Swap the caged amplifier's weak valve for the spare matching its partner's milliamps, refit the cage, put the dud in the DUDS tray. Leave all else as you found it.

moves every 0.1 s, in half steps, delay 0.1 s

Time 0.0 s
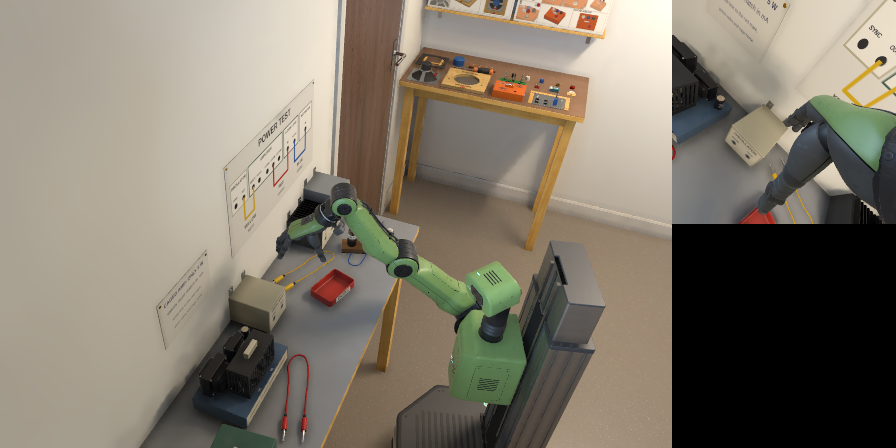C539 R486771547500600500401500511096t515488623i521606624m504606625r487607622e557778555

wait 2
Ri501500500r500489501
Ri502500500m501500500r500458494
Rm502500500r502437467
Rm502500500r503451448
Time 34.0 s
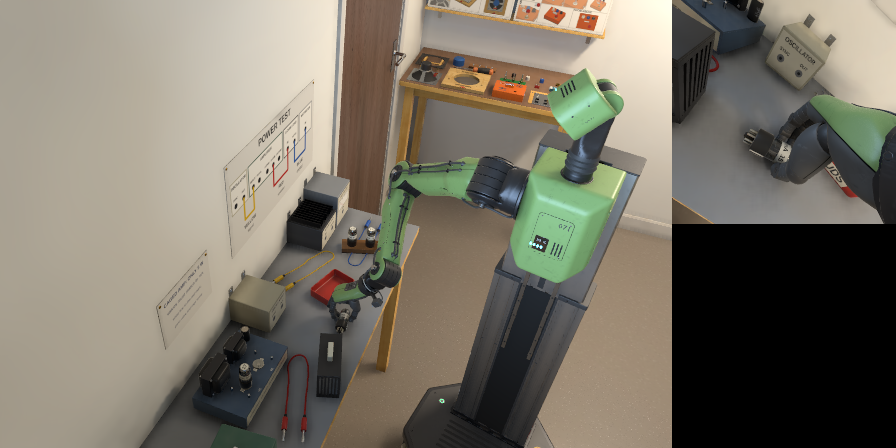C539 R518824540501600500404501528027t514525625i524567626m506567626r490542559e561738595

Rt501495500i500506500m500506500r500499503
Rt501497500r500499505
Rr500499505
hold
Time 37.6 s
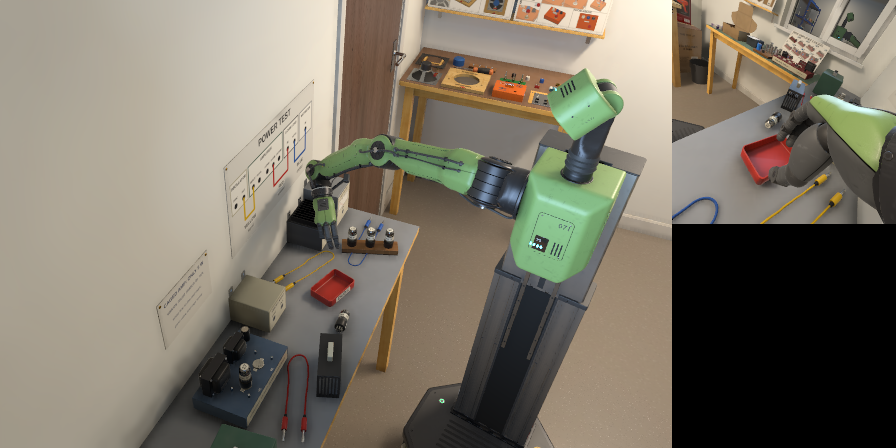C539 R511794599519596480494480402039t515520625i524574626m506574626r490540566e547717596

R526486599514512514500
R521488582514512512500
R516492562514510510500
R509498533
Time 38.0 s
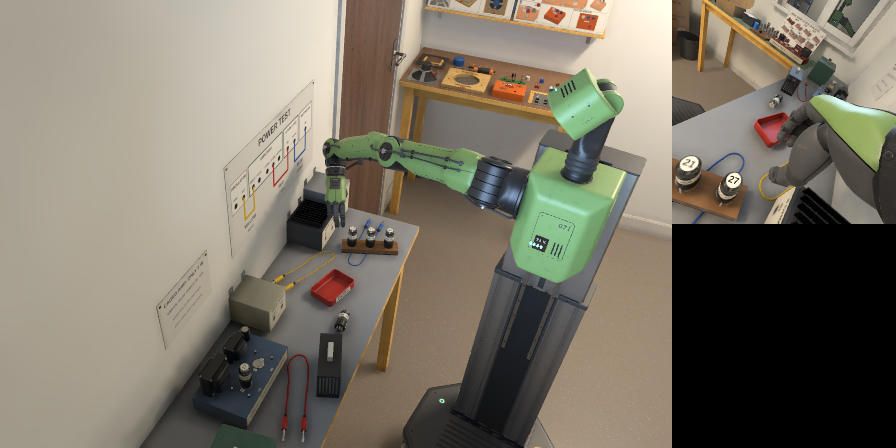C539 R516791619508599488487489401039t515520625i524574626m506574626r490540566e553720599

hold
R500500500
hold
hold
hold
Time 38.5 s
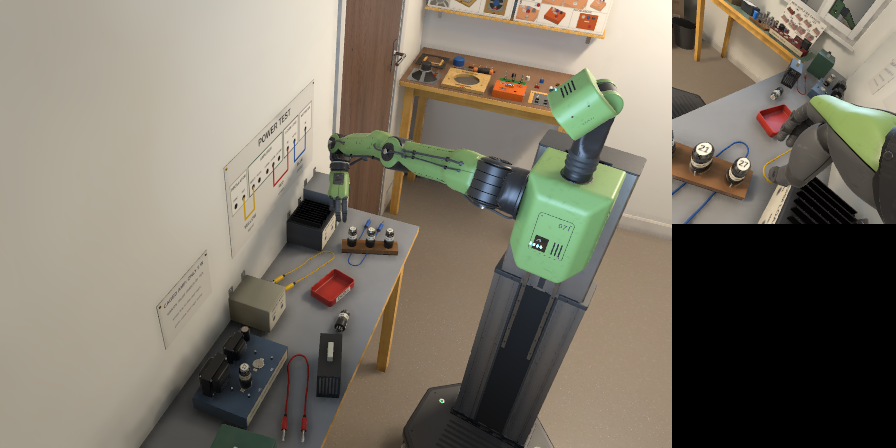C539 R517791622507599490486491401039t515520625i524574626m506574626r490540566e553720599

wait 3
B504500496
B514500485
B529499470
R499500496500502500500 B543498455
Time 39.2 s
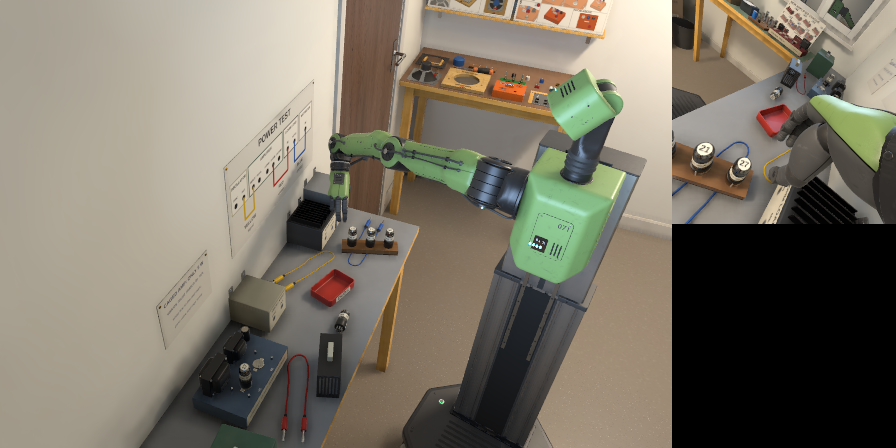C539 R518791623506599490483491402039t515520625i524574626m506574626r490540566e553720598

B553497445
B558497439
R501498502 B559497438
B555497442
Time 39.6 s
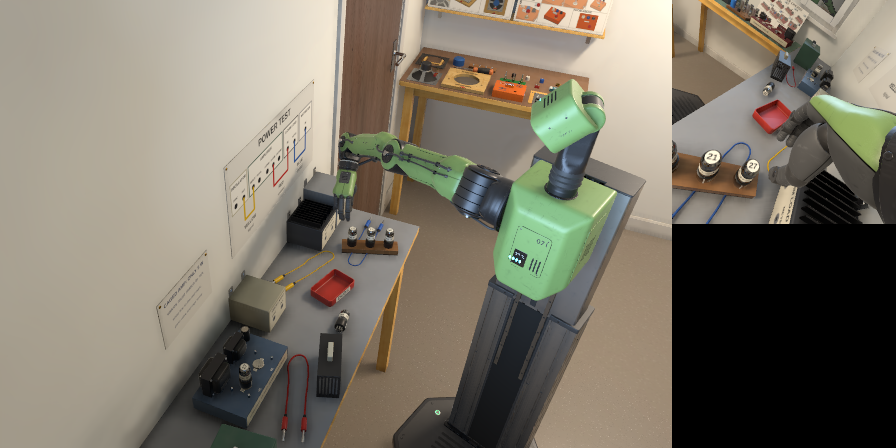C539 R522791624504599489467491406039t515520625i524574626m506574626r490540566e553720594

R501500502 B546498451
B535498464
R500500500 B520499480
hold
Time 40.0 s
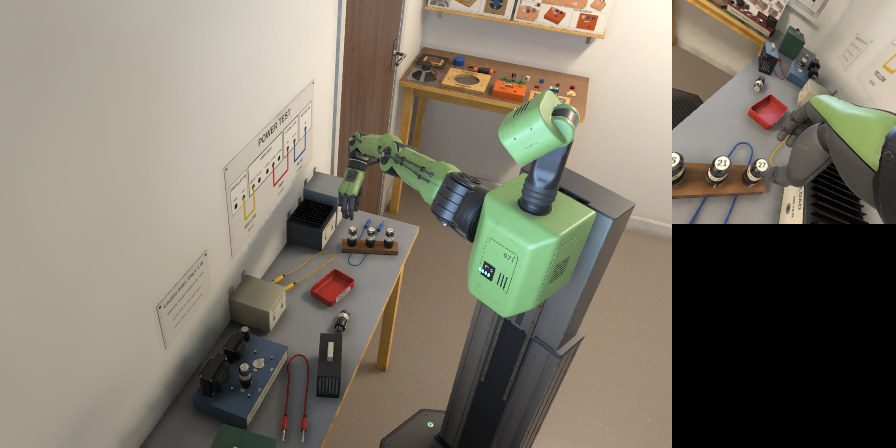C539 R526791625503599489454491412039t515520625i524574626m506574626r490540566e553720592

R500500500
R503500501
hold
hold
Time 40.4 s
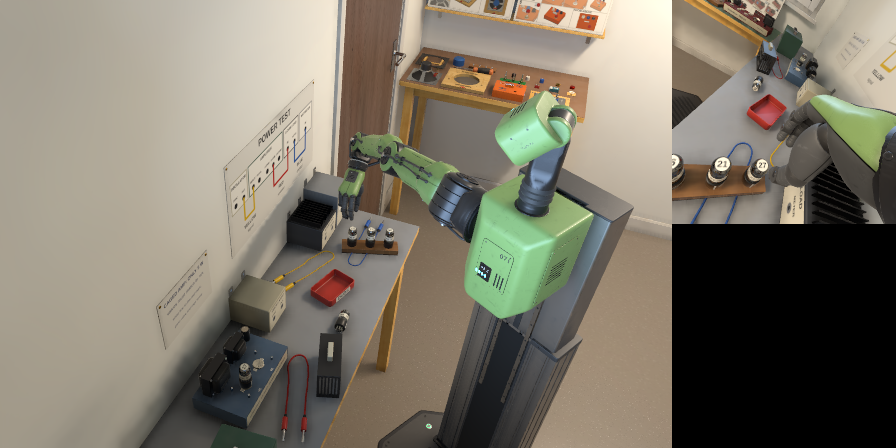C539 R525791625503599488454491411039t515520625i524574626m506574626r490540566e552720591

R501520493504496503500
R506542490505494504500
R508558489508500503500
R504564491512506501500
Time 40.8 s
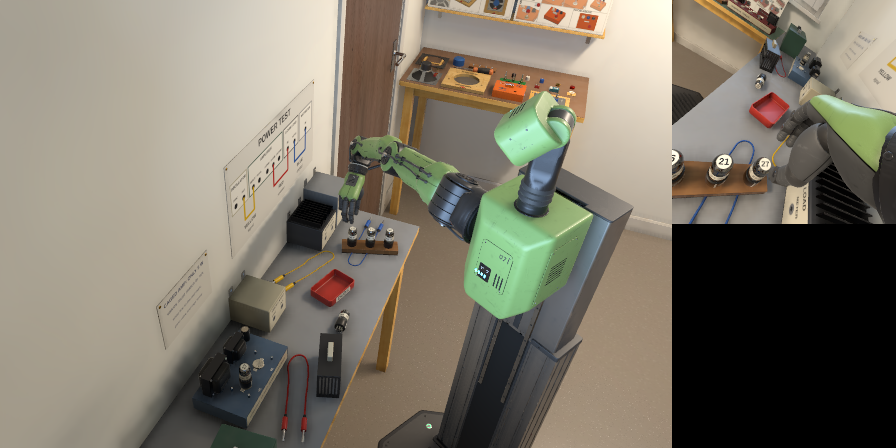C539 R526797623501600491457492410039t515520625i524574626m506574626r490540566e554720592

R501556493512510501500
R501542497509510500500
R500530500507508501500
R499524498505506502500
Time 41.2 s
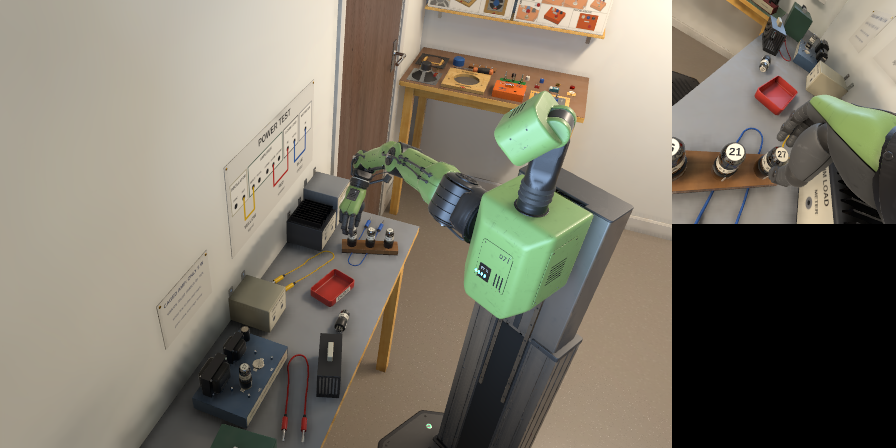C539 R526808622501600498451499413039t515520625i524574626m506574626r490540566e557721592

R497514499
hold
R500500500
hold
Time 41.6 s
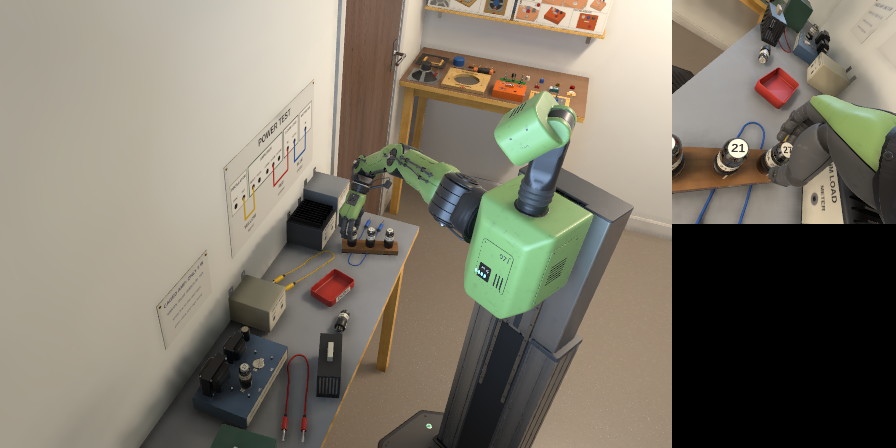C539 R526811622500600500449500414039t515520625i524574626m506574626r490540566e557722592

hold
hold
hold
R503500501
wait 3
Rt500506500i500493500m500494500
hold
Rt500505500i500493500m500494500
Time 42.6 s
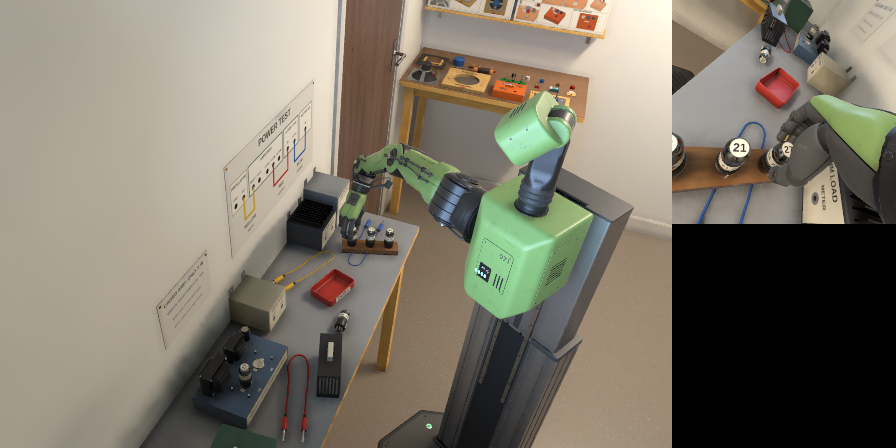C539 R526811622500600500449500414032t515523625i524570626m506570626r490540566e557722592

Rt500505500i500493500m500493500
Rt500505500i500493500m500493500
Rt500501499i500497499m500498499
Rt501506498i499497498m500498498r500500499
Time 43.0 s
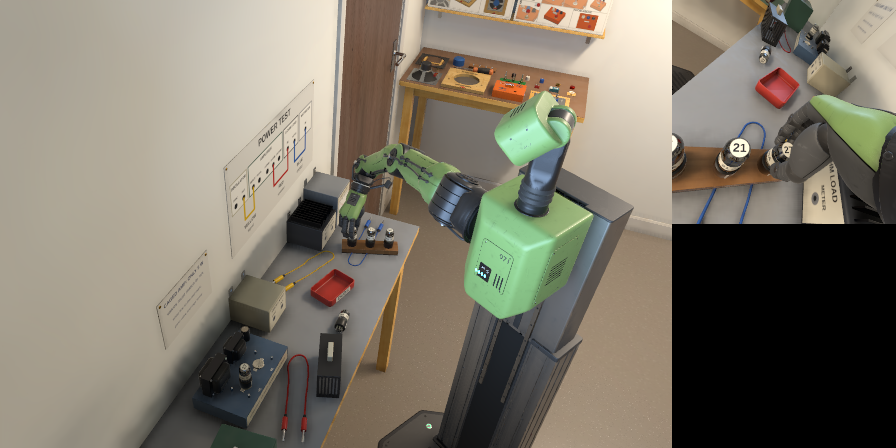C539 R526811622500600500449500414024t515526625i524564627m506564627r490540566e557722592

Rt501512497i499495498m500496497r500500497
Rt501514497i499494499m500495498
Ri499494498r500500497
R500492500498498501500i499493498r500500497
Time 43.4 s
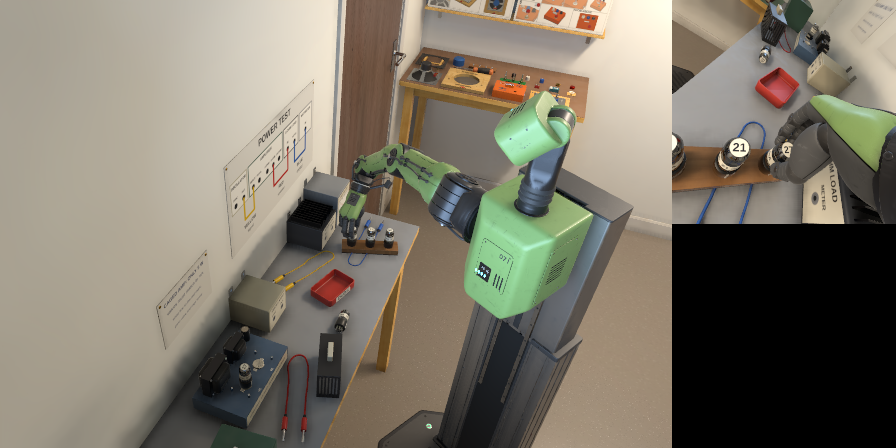C539 R526811622500600500449500414023t515527624i524564626m506565625r490540563e557722592

R500480500496496500500m500494498
R498464501493492499500r500500497
R496448500490488498500
R482434487484482499500r500501497
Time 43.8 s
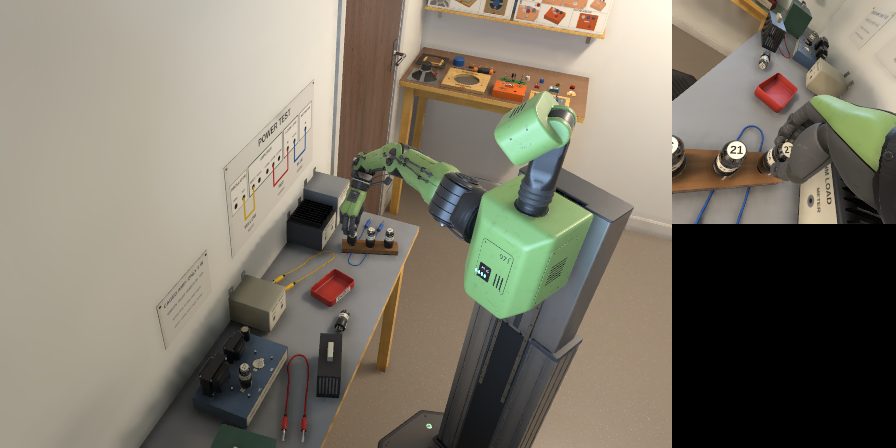C539 R526805623501600496453496412023t515527624i524564626m507565625r490540560e555720592

R459426465480472501500
R439436440477464503500
R428456418477462503500t502512497r500501498
R427480405479466502500
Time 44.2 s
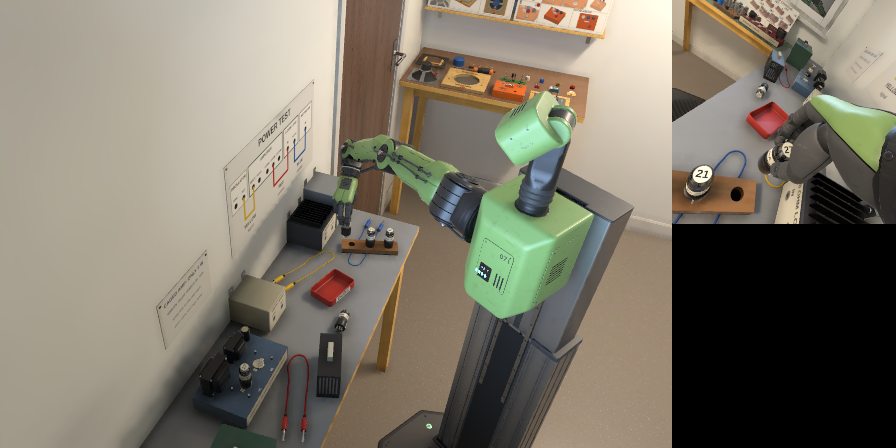C539 R516792613502598481473483405023t515527624i524564626m507565625r490541557e545716590

R433500395482470500500
R444514389484476499500
R454522386486482499500
R457526385487488500500
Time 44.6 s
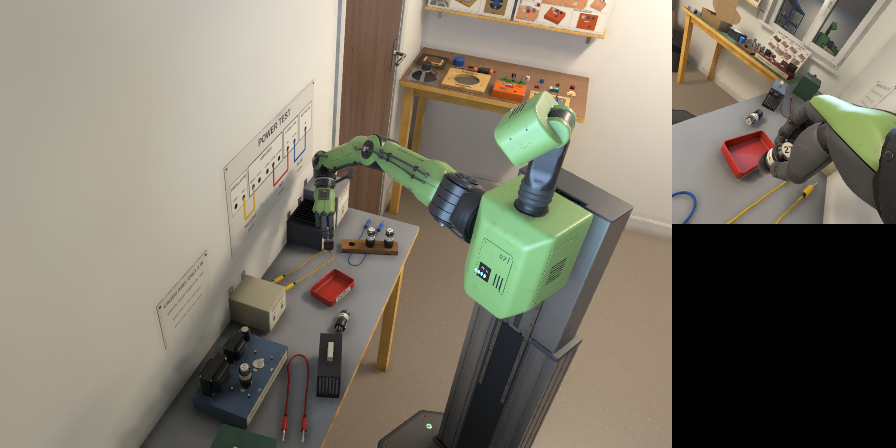C539 R503792590507595470493470405023t515527624i524564626m507564625r490542556e536711587

R459524384489494501500
R457520385492496502500
R456514383495498503500
R455508384496502505500
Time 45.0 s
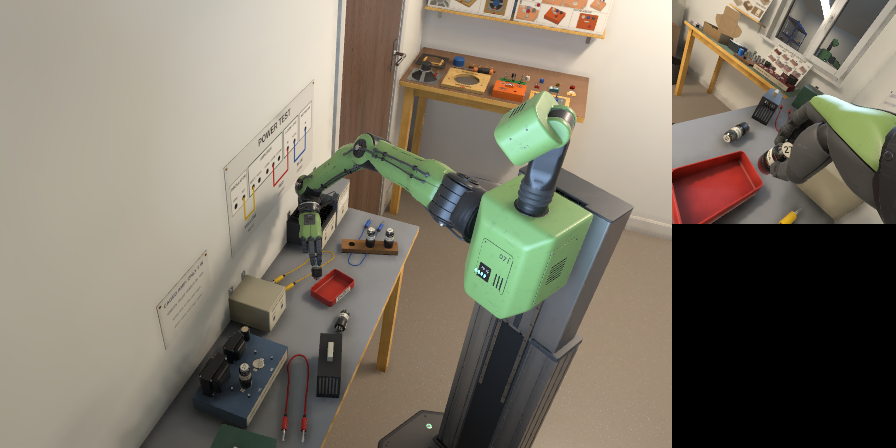C539 R494797565508593464498464407023t515527624i524564626m507564625r490542556e530710584

R455504384495504507500
R455498384496508509500
R455492384496510509500
R455488384496514509500
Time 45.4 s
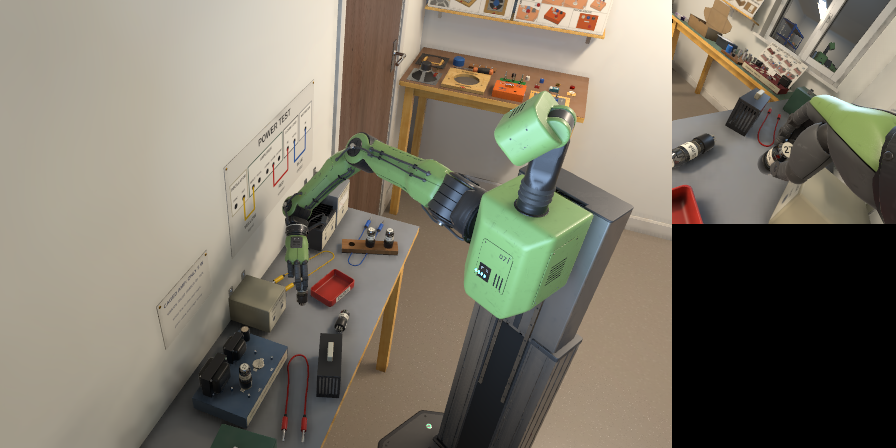C539 R484797540503592461497461408023t515527624i524564626m507564625r490542556e527709582

R456482386497518511500
R454476386495524512500
R452468387494530510500
R451464395492536511500
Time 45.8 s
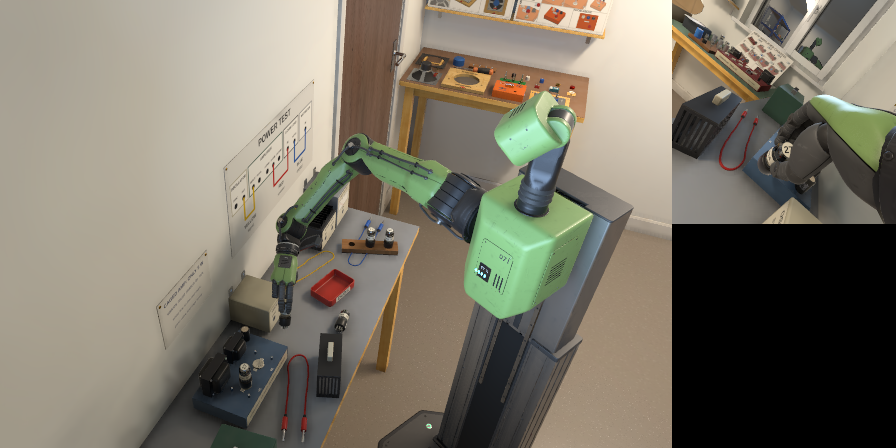C539 R474793516491591459487458410023t515527624i524564626m507564625r490542556e526711581

R450460404492542511500
R447460421493548508500
R444460441491552505500
R444464462490556503500
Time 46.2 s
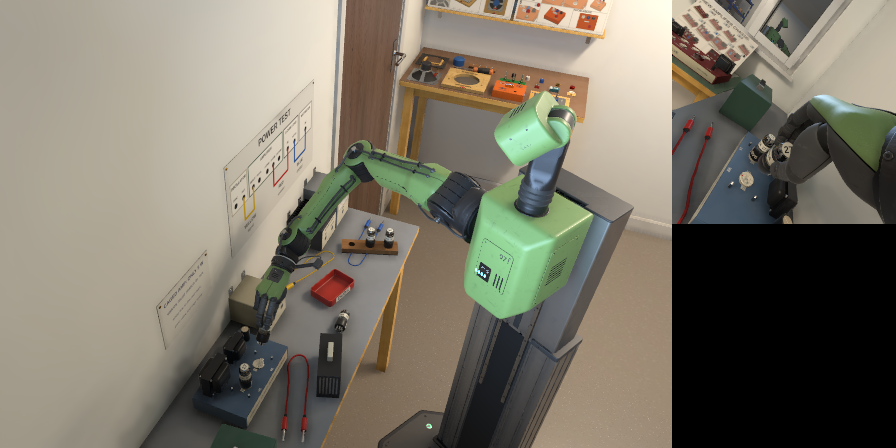C539 R463784497473588461463453420023t515527624i524564626m507564625r490542556e528718581

R445470481491558500500
R449478498494558497500
R455486510493558495500
R462490518492558493500
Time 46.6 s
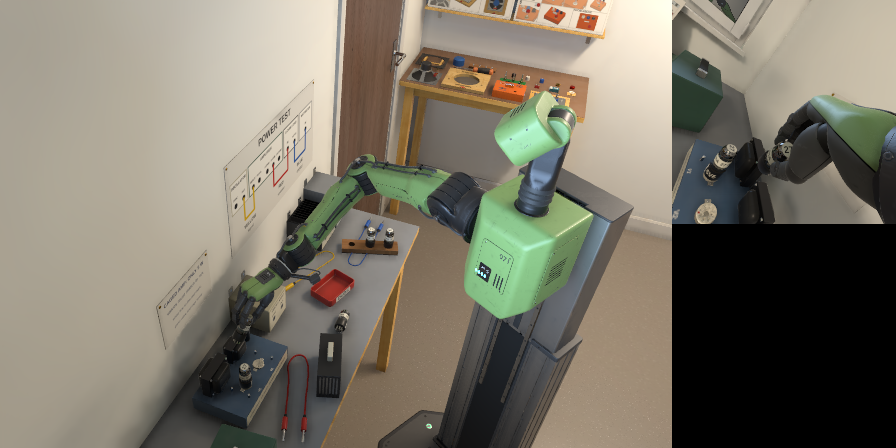C539 R452778494460586470434450444023t515527624i524564626m507564625r490542556e530728578

R469494523493556490500
R474498527493554490500
R479500529493556488500
R485500531493556486500
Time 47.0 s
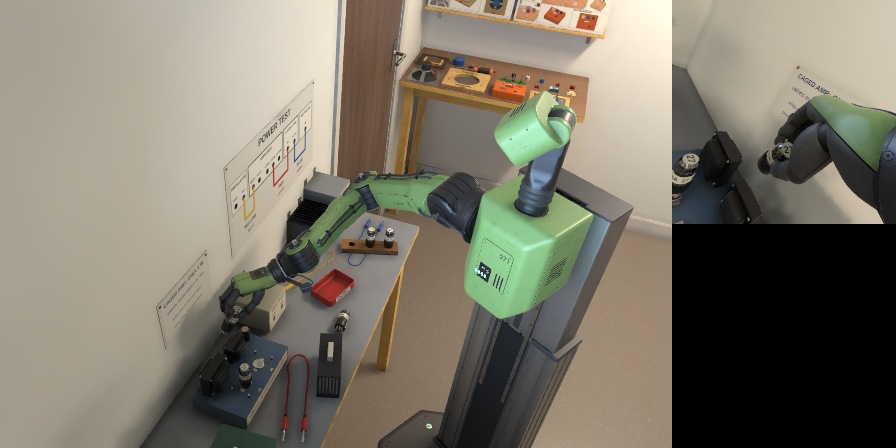C539 R445777500456588482414453479023t515527624i524564626m507564625r490542556e532739572

R489498531493554486500
R493498531492554484500
R498496530492554484500
R502492530492554481500t501513497m499496499r500501500
